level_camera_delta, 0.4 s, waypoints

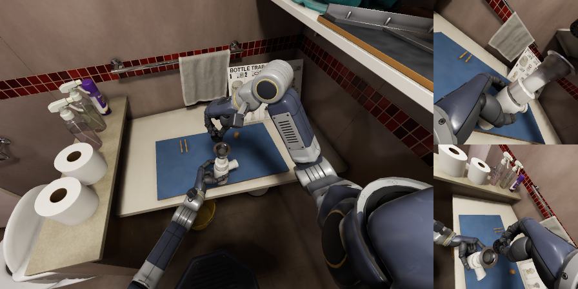R 2 403 362, -2 100 2, -87 -3 49, 5, tips 15 38 124, 24 57 125, 6 58 125, -10 43 56, -22 42 51. L 18 623 361, 87 14 48, 48 0 -88, 51, tips 15 -10 124, 24 -75 125, 6 -76 124, -10 -43 56, -22 -42 51. Base. Head -14 52. Camera 1520, 0 79 61, 100 0 0

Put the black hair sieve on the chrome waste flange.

R518538493499493500495t501514496i498493498m500493497r499500499l501499500 L500500500500500500485t503462491i498519495m499518494r500500500l500500500 B500500500 E501500
